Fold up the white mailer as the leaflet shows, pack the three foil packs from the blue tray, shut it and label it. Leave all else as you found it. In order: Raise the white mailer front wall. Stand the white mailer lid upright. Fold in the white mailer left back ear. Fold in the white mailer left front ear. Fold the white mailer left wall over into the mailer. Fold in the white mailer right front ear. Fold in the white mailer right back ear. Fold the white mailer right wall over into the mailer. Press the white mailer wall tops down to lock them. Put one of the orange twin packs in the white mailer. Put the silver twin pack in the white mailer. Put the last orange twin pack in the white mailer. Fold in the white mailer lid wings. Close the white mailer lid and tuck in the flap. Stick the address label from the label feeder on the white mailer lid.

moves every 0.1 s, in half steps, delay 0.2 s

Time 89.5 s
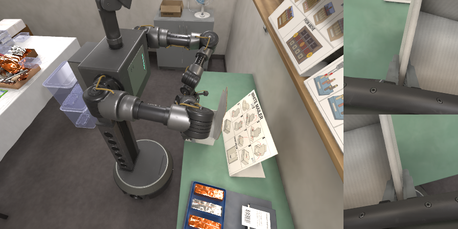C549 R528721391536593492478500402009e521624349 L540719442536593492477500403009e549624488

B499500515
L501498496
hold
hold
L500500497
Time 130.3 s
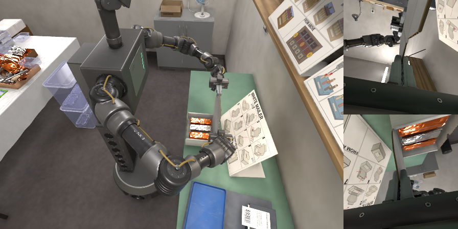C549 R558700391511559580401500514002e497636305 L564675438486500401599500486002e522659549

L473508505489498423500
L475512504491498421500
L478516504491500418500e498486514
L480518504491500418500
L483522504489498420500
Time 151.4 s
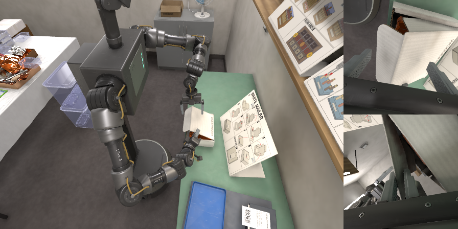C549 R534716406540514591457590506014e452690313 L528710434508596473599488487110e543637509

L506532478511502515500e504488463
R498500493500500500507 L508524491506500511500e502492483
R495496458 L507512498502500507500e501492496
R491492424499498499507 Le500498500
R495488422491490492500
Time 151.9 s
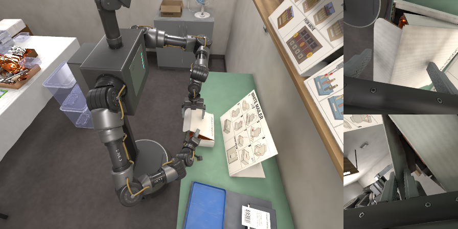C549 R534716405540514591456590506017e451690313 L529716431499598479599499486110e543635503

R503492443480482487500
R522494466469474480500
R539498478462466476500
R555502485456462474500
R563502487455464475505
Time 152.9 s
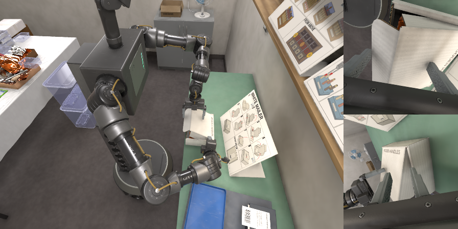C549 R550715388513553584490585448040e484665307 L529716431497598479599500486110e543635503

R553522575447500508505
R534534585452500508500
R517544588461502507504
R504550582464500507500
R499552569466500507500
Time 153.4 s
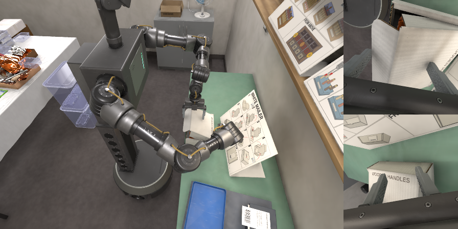C549 R565720403506584554488554417056e511654332 L529716431497598479599500486110e543635503

R494544551475500507500
R490534532485500505500
R491520513
R494508503
hold
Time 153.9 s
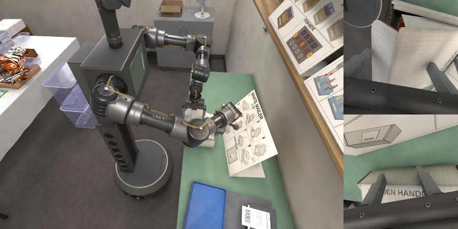C549 R565731418500595532485532406060e520652357 L529716431497598479599500486110e543635503

hold
hold
L506504500500500494482
L514508499499500486465
L518510498498500485500
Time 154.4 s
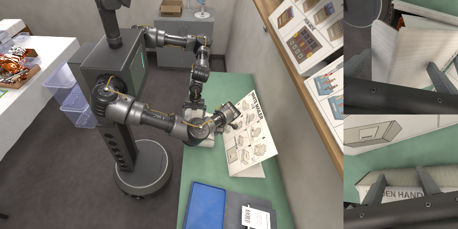C549 R565732419500595531486531406060e520653358 L529716431498598479599499486110e543635503

L518508498498500487500
hold
L503504500500500497500
L497510500500500497500
L494518500500500494500
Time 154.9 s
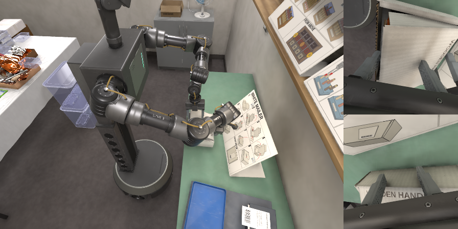C549 R564732419499595532486531406060e520653358 L533718431507597478598489486075e543635503

L493522502500500494500
L493520502500500494500
L494514500
hold
hold
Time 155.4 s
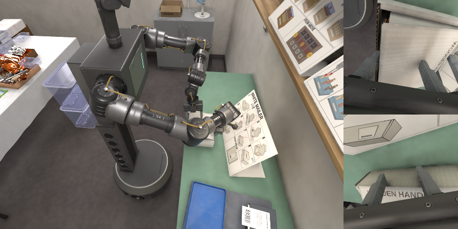C549 R564732419500595532485531406060e520653358 L532721431512597477598484486076e543638502

hold
L487508502500500506514
L476514503502500510520
L475520504502500510500
L485522502500500508500
hold
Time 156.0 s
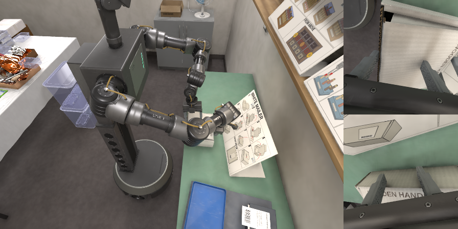C549 R564732419499595532485531406060e520653358 L529723431511597478598486486090e542640502

L497508500
hold
hold
hold
L499508501500500503500
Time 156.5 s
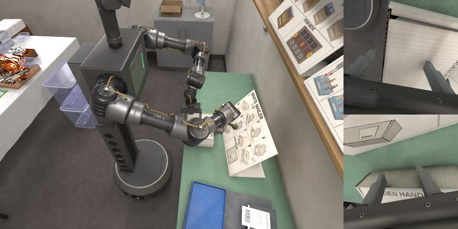C549 R565732419499595532485531406060e520653358 L528726431507597478598489486096e542642502

L499512501502500504500
L499512501502500504500
L500504500
L500488500500500503500
L500470503500500503495
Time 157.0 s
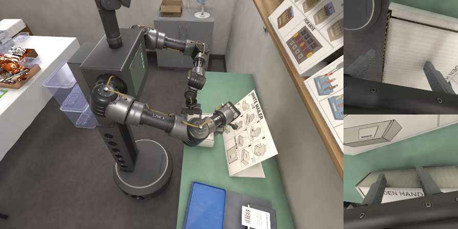C549 R564732419499595532485531406060e520653358 L528728431506597478599491486096e541644502

L503446514500500506500e511454515
L507436522
L507452520
L502480510
hold
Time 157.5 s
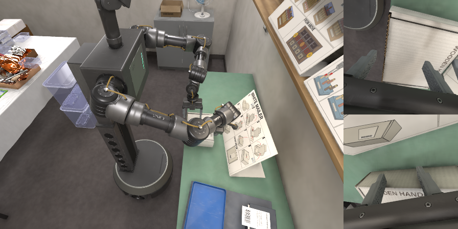C549 R564732419499595532485531406060e520653358 L528717434503598478599494486091e543636505

hold
hold
hold
hold
R508458485498500496492
R514418467498502490486
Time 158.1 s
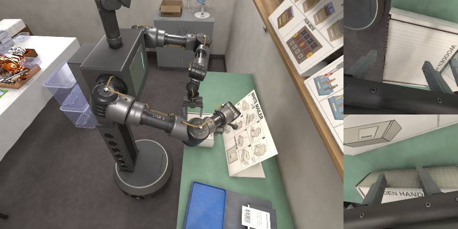C549 R565732419499595532485531406060e520653358 L529716435503598479599494486091e543634506

R510404447501512482500e494448405
R493422434500522476495e478458382
R479434419503528473500e459476370
R472440409503532470496e443488370 L501498501499500501481
R468450401503532470500e432496376 L517494505494500503500
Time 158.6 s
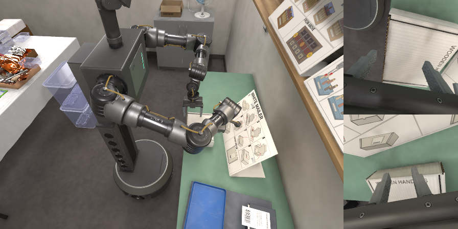C549 R566716410512595530482532407041e519645342 L529716435503598479599494486091e543634506

R468458395503532470495 L537492510487500505462
R469466391503532470500 L547490513485500505500
R471474390504532471500 L549490515485500505467
R476486389513534474500 L547488513485500505500
R482498386523532478496 L547488513483500506475
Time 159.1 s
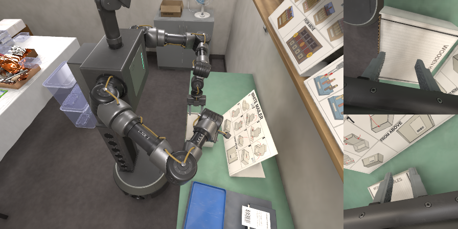C549 R558704384545586524467541415032e502643312 L535715436500596472599496486053e543635514

R488504386534530480500 L547488511483500506500
R495506384543528482500 L544490511485500505500
R500508381547528484500 L530494509
R507508382546528482500
R510512382546528482500e408488473
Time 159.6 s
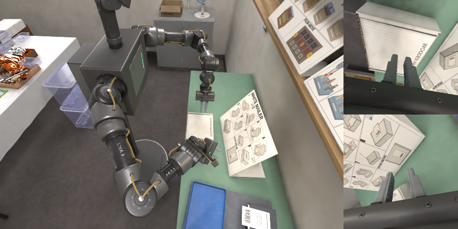C549 R553703357566571526455565438028e468647290 L546712439495591460599500486014e540636526

R511516381546528482497e431490483
R514518380546528482500
R514520383546526482500
R516524387543526482500
R518526392536522481500
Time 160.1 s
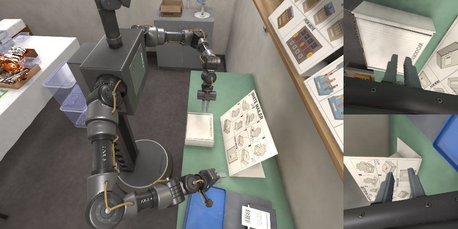C549 R555705328581548532456588480025e446645283 L548712440495591458599500486014e540636527

R522538398520514478500
R525546407504506474500
R517536443498502482500
R507516477497502492500
hold
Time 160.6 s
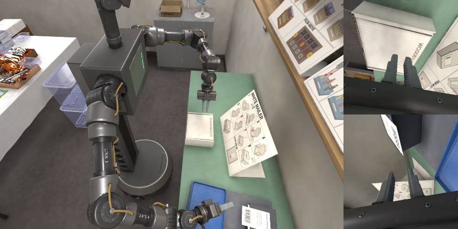C549 R560712303592527530469595508025e445657287 L548712440495591458599500486014e540636527

R500498503
hold
R517502496
R543508488
R560512484
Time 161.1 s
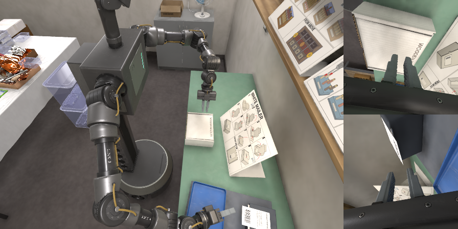C549 R561715298593522529475597507025e447660289 L548712440495591458599500486014e540636527

R556512486
R542510490
R529506492
R518504495500500500500
hold
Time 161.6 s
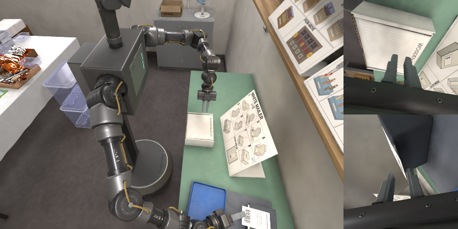C549 R573718295593522529475597507025e457665294 L548712440495591458599500486014e540636527

hold
hold
R500500500500500500475
hold
hold
hold
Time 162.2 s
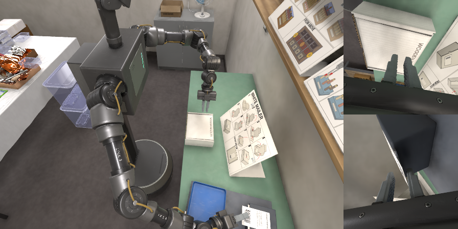C549 R575718294593522529475597507025e460666295 L548712440495591458599500486014e540636527

hold
hold
hold
hold
hold
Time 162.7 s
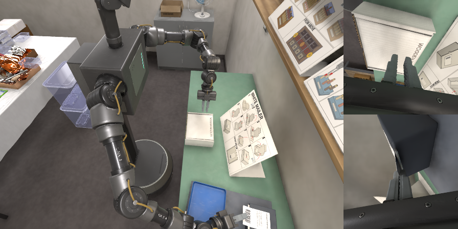C549 R575718294593521529476597507000e460666295 L548712440495591458599500486014e540636527

R483494504
R466484510
R447470514
R441456514
R440454521e444448463
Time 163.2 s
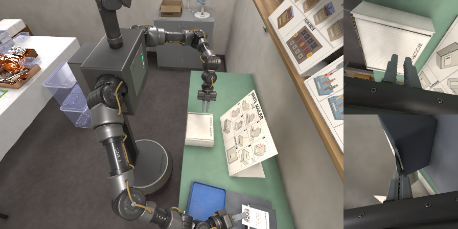C549 R573717295593522529475597507000e457664293 L548712440494591458599500486014e540636527

R444460535
R449466562
R453476590500498500500
R450484603500496500500
R444492606500494500500
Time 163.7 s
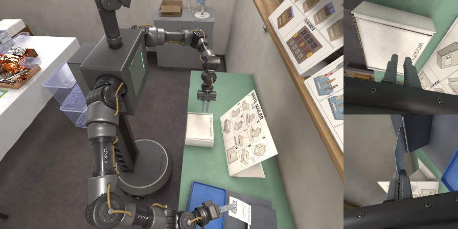C549 R559707303593522528475597507000e443653285 L548712440495591458599500486014e540636527

R440500602501494499500
R437502602501492499500
R435502601
R437500602500494500500
R438502603500492500500
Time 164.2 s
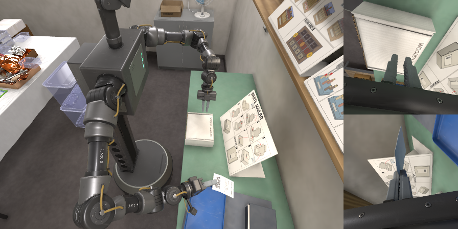C549 R545705329592522532475597506000e436651284 L548712440495591458599500486014e540636527

R443502605500492500500
R451504607501492499500e501546520
R461504605501494499500e507556525
R474504606500494500500e513564533
R485504608500494500500
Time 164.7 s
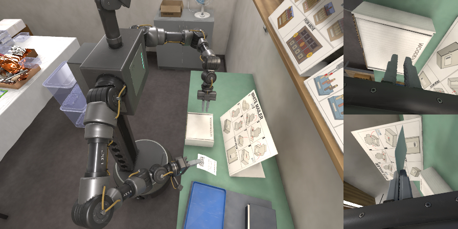C549 R531706352590522537474596505000e433659287 L548712440495591458599500486014e540636527

R499504610
R509506609
R514506610500498500500
R515510611
R515512614e533586598
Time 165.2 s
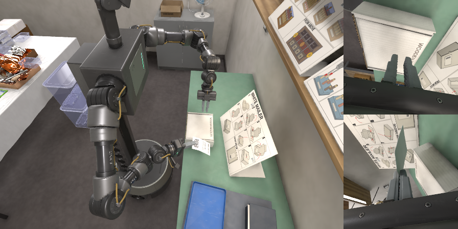C549 R527707382589522541475597504000e438678299 L548712440495591458599500486014e540636527

R515512614e532580605
R514514615e528572609
R513512607e521562608
R509508570e513536572
hold
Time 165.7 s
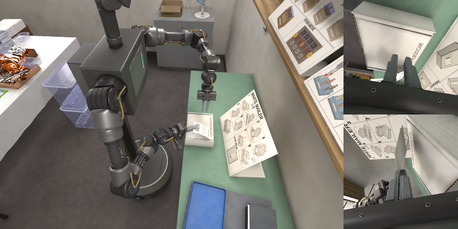C549 R531710410589522541475597504000e445699324 L548712440495591458599500486014e540636527

R499502501
hold
hold
hold
R492518500 L510504477513500498500
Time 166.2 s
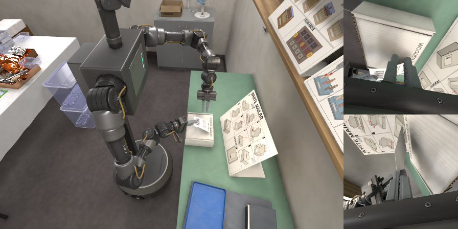C549 R533711419588522541474597504000e447704333 L548712440495591458599500486014e540636527

R483536501 L519508452527500495500
R483544498 L518510435535498491500
R487540496 L511516437536498490500e516466352
R489534501500498500500 L500522441525498493500e503486381
R489528503 L493528448e496508412
